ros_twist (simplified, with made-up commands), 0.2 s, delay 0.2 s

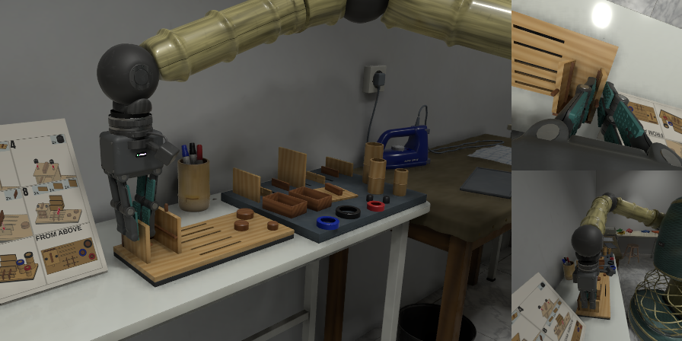R 659 350 71, 0 0 -100, 11 99 0, 15. Camera 21 766 377, 65 -71 -28, -73 -68 2

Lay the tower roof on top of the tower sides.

twist: {linear: {x: -0.003, y: -0.025, z: 0.127}, angular: {x: 0.01, y: 0.01, z: 0.00}}
gripper: {position: 0.026}
